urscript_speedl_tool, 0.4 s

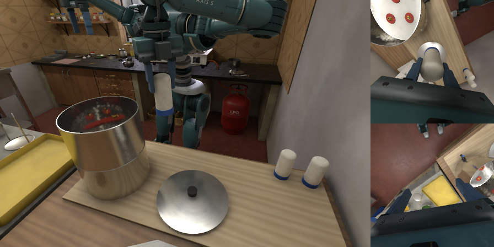R -396 67 791, 0 100 0, 74 0 -67, 110. L -66 177 473, 1 100 0, 89 -1 45, 47. Base. Camera 542, -1 53 85, 100 2 0

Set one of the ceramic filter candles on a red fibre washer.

speedl(in_tool([0.000, 0.000, 0.000, 0.00, 0.00, 0.00]), a=5) # right
rq_move(0) # right
speedl(in_tool([0.097, -0.233, -0.056, 0.01, 0.02, -1.71]), a=5) # left
rq_move(171) # left
set_base([0.000, 0.000, 0.000])
